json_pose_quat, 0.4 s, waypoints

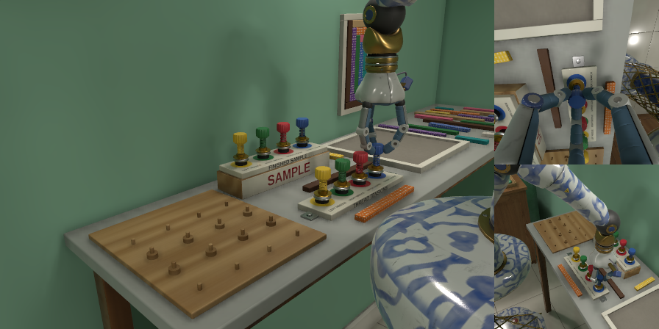R 455 -181 75, -1 0 -100, -91 42 0, 20, tips 0 -18 146, 16 9 146, -16 9 146. Base. Camera -80 468 314, 80 -51 -32, -54 -84 -4
{"arm": {"position": [0.455, -0.181, 0.075], "rotation": [0.004, 0.540, -0.841, 0.000], "gripper": 0.020, "thumb": [0.000, -0.018, 0.146], "index": [0.016, 0.009, 0.146], "middle": [-0.016, 0.009, 0.146]}, "base": [0.000, 0.000, 0.000]}

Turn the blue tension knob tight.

{"arm": {"position": [0.455, -0.181, 0.076], "rotation": [0.004, 0.182, -0.983, 0.000], "gripper": 0.006, "thumb": [0.000, 0.000, 0.137], "index": [-0.007, -0.005, 0.132], "middle": [0.004, -0.003, 0.134]}, "base": [0.001, 0.001, 0.000]}
